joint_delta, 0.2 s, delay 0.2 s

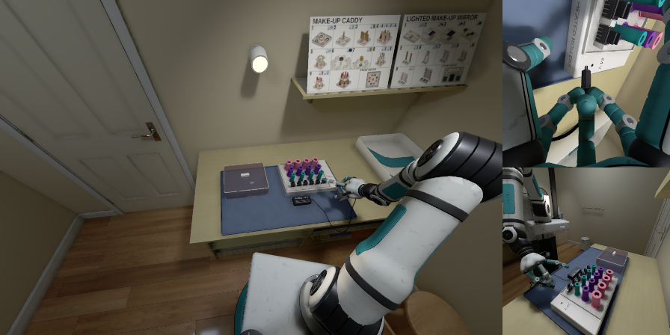R joints 34 38 116 -83 -32 81, 607 -210 118, 65 19 -73, 72 -47 52, 53, tips 0 -73 147, 108 -35 132, 6 7 144, 12 -17 99, -9 -3 144. Torso joints 745. Base. Camera 19 197 869, 64 10 -76, 16 -99 0

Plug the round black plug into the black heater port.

R459506461459553259496t500500500i500500501m495496496r500500500l505503497 B500500500
